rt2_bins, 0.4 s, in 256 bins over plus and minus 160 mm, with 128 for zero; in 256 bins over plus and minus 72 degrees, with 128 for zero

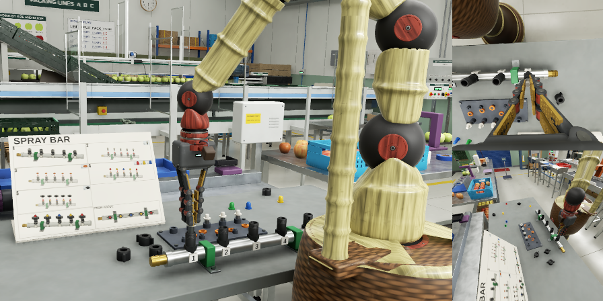R 343 295 985, 0 0 -100, 1 100 0, 10. Base. Camera -601 763 1337, 85 -50 -18, -50 -87 4

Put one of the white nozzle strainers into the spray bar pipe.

0 129 129 115 128 128 128 242 128 128 128
